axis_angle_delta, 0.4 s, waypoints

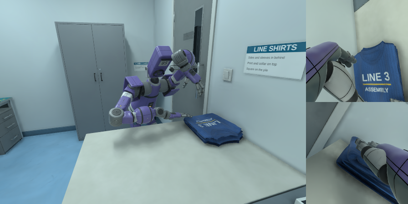R 380 48 830, 13 42 -90, 27 86 44, 30, tips 55 104 74, 27 143 97, 5 154 102, -18 145 97. L 512 15 1128, -35 37 -86, -92 -30 24, 96, tips 15 12 123, 21 -106 124, 4 -106 126, -12 -107 121. Base. Camera 1126 -679 1334, -80 52 -30, 55 83 -2

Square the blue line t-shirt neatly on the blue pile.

right position: 6.1 14.1 0.8; rotation: -0.99 0.16 0.07 2.8; gripper: 3.0; thumb: 0.1 0.0 0.0; index: 0.0 -0.1 0.0; middle: 0.0 0.0 0.0; ring: 0.0 0.0 0.0
left position: 0.0 0.0 0.0; thumb: 0.0 0.0 0.0; index: 0.0 0.1 0.0; middle: 0.0 0.0 0.0; ring: 0.0 0.0 0.1
base: 0.0 0.0 0.0
